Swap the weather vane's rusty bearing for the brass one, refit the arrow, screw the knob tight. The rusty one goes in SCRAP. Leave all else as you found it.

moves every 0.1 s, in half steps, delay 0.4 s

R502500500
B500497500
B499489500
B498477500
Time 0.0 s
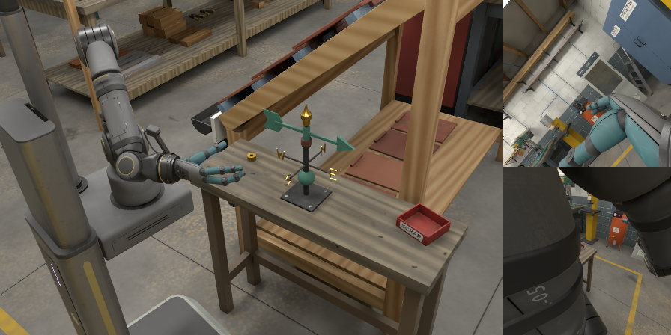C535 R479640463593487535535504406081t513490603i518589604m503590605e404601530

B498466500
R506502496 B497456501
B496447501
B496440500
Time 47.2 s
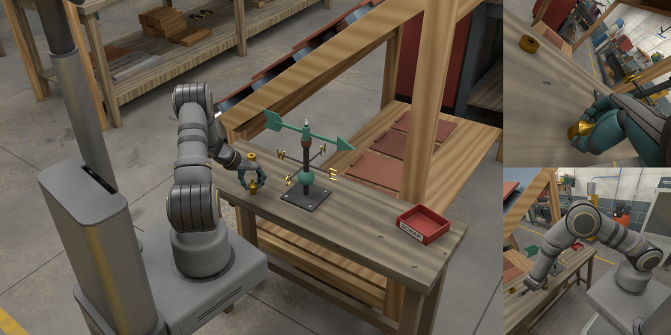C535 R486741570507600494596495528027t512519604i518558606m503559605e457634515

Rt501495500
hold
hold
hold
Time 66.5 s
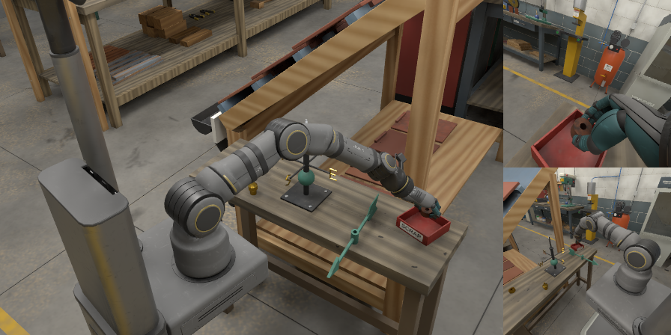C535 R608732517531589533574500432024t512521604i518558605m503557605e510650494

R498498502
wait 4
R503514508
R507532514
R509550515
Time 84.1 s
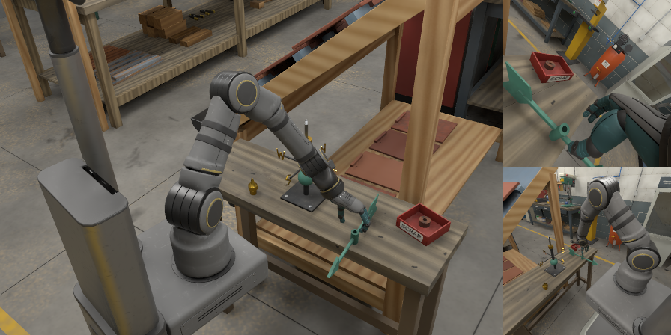C535 R554728503505600508582500443046t513510605i517569606m503569605e483619496

R513538513502504504500t500503500i500497500m500497500
R517556517502504504500t500505500i500495500m500495500
R515560517502504504500m500495500
R509552513t500505500i500495500m500495500
R505540508502502502500t500505500i500494500m500495500
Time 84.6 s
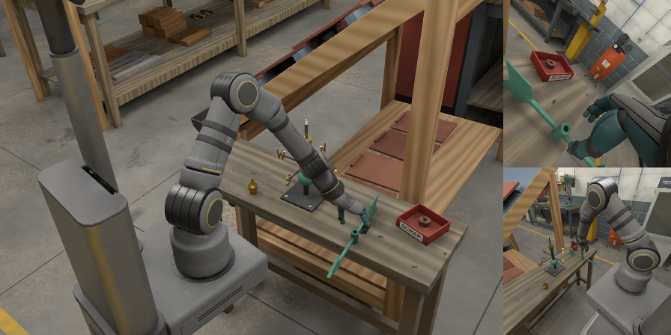C535 R554729503506599508582500443046t513510605i517569606m503569605e483620497

R502524504i500494500m500495500
R502512500t500505500i500494500m500495500
Rt500505500i500494500m500495500
Rt500505500i500494500m500495500
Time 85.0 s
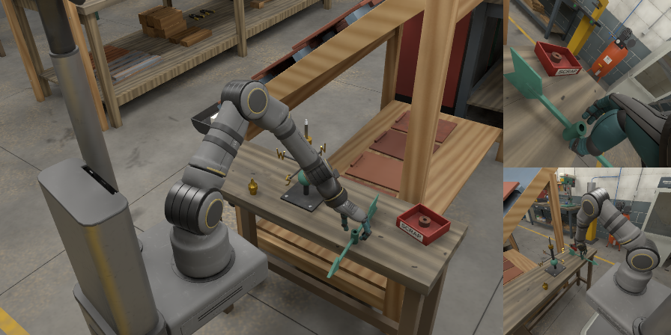C535 R556739506503600509581503441036t513515605i517564606m503563605e488628501

Rt500505500i500493500m500495500
Rt500505500i500493500m500495500
Rt499500499i500498499m500495500
Ri500499499m500495500
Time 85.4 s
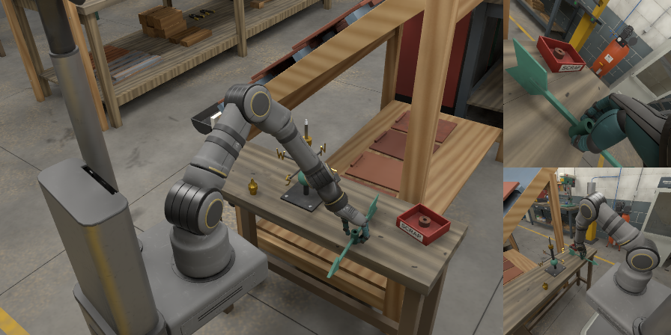C535 R557742507503600510581503441023t513520605i517556606m503557605e489630503

Rt500507498i500494498m500500499
Rt501514497i500490498m500499499
Rt501517496i500489497m500498498
hold
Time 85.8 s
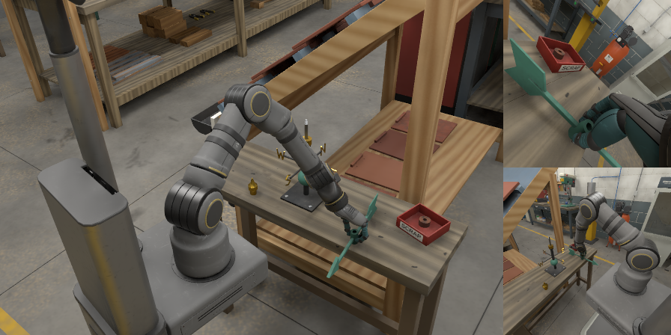C535 R557742507503600510581503441017t513522605i518552606m503551605e489630503

R500488500t501514496m500496498
R500466500i498489496
R500436502500498500500t502515496
R500408502t503517495i499488496m501495498
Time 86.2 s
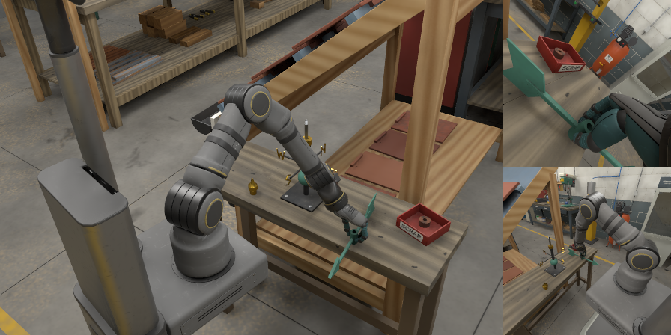C535 R557742507503600510581503441014t513524605i518550606m503551605e489630503

R498386508500492500500t503518495i499487495m501494498
R491374517500486500500i499486495
R486368529498476500500
R482366539498470500500
